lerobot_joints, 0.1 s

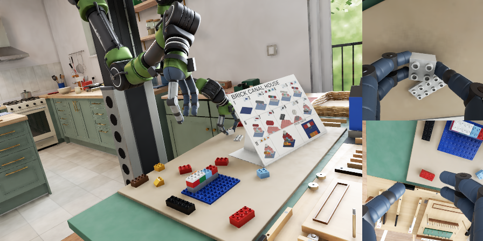R joints 4 21 95 -37 -97 -124, 600 -319 316, 0 0 -100, -33 94 0, 45, tips 0 -32 145, 12 30 146, -12 31 146. L joints -8 -25 99 -42 -66 -93, 307 255 46, 0 0 -100, 45 89 0, 25, tips 0 21 145, 12 -21 147, -12 -22 146. Torso joints 813. Base. Camera 1059 -767 467, -71 66 -25, 71 69 -17
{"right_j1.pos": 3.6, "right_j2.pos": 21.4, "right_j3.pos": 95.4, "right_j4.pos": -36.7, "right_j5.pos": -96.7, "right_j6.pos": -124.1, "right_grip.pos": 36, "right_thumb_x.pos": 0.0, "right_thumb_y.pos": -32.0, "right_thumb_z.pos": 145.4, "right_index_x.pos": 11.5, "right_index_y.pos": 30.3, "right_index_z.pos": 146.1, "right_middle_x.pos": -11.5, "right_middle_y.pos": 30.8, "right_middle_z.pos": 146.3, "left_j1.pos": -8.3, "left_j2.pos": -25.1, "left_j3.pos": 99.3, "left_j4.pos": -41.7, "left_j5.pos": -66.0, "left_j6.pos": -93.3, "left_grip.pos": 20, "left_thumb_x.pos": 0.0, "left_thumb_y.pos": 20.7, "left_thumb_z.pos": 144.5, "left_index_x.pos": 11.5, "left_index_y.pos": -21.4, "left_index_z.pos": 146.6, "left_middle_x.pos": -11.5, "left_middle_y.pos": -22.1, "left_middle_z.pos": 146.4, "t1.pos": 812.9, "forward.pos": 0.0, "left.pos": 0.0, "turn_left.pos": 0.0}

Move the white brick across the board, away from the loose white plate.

{"right_j1.pos": 3.6, "right_j2.pos": 21.5, "right_j3.pos": 95.2, "right_j4.pos": -36.7, "right_j5.pos": -96.6, "right_j6.pos": -124.1, "right_grip.pos": 36, "right_thumb_x.pos": 0.0, "right_thumb_y.pos": -31.7, "right_thumb_z.pos": 144.7, "right_index_x.pos": 11.5, "right_index_y.pos": 30.3, "right_index_z.pos": 146.1, "right_middle_x.pos": -11.5, "right_middle_y.pos": 31.0, "right_middle_z.pos": 146.3, "left_j1.pos": -17.9, "left_j2.pos": -21.8, "left_j3.pos": 97.8, "left_j4.pos": -40.3, "left_j5.pos": -79.1, "left_j6.pos": -80.5, "left_grip.pos": 8, "left_thumb_x.pos": 0.0, "left_thumb_y.pos": -3.4, "left_thumb_z.pos": 134.5, "left_index_x.pos": 11.5, "left_index_y.pos": -0.9, "left_index_z.pos": 138.7, "left_middle_x.pos": -11.5, "left_middle_y.pos": -2.2, "left_middle_z.pos": 139.4, "t1.pos": 812.9, "forward.pos": 0.0, "left.pos": 0.0, "turn_left.pos": 0.0}
